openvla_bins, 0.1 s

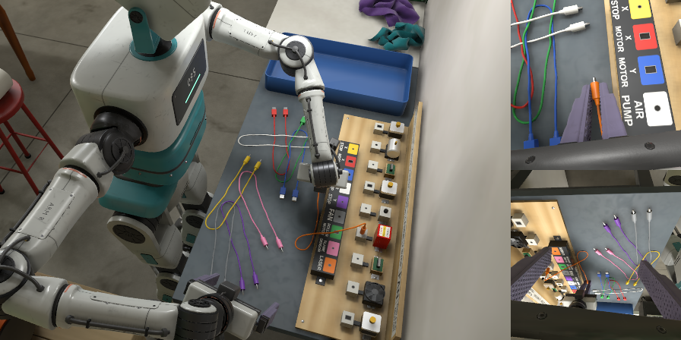R -24 256 950, 25 8 96, -89 -37 27, 128. L 193 23 1360, 11 5 99, 98 18 -12, 12. Base. Camera 1124, 1 -60 -80

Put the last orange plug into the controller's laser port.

128 128 128 128 128 128 255 128 123 112 118 126 130 1 128 128 128
